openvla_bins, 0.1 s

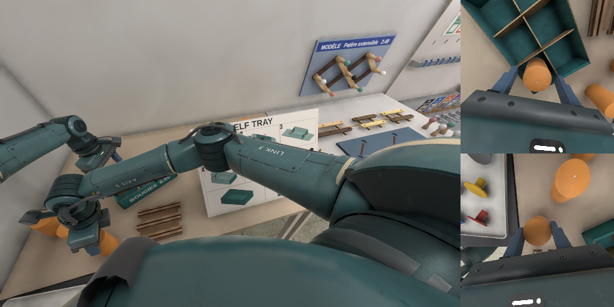R -364 234 455, -26 75 61, -44 -65 61, 51. L -412 72 606, 12 68 72, -5 73 -68, 76. Base. Head -28 47. Camera 1417, 0 -68 -73

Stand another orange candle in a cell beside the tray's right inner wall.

128 122 122 128 128 128 100 128 128 128 128 128 128 176 128 128 128 128 128
